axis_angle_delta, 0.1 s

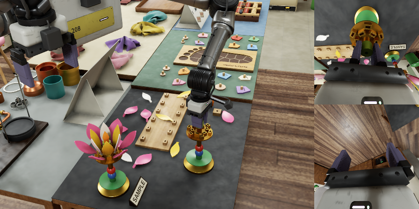R 469 -390 650, 0 0 -100, 0 100 0, 94. L 461 140 209, -1 0 -100, 18 -98 0, 27. Base. Camera 1073 -701 975, -58 60 -55, 74 68 -5

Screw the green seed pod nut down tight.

right position: 0.0 0.0 0.0
left position: 0.1 0.0 0.0; rotation: 0.00 0.00 -1.00 26.5; gripper: 2.4
base: 0.0 0.0 0.0
